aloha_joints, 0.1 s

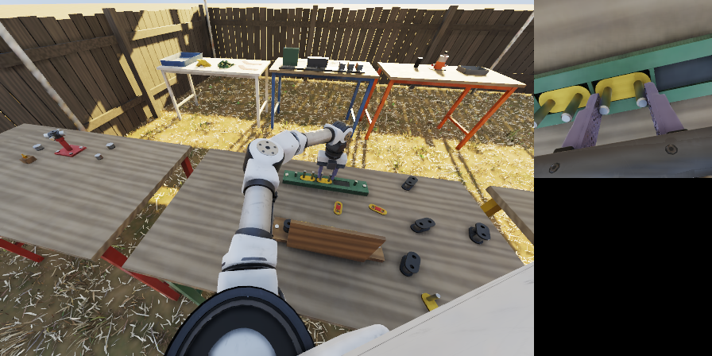R joints 14 96 105 61 78 80 -44, 714 -455 57, 1 -1 -100, -50 -87 0, 48. Torso joints 674. Base. Camera 247 -25 618, 67 -22 -71, -31 -95 0
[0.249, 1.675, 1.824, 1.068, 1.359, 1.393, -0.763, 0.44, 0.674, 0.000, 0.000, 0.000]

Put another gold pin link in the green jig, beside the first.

[0.247, 1.673, 1.823, 1.068, 1.357, 1.392, -0.761, 0.57, 0.674, 0.000, 0.000, 0.000]
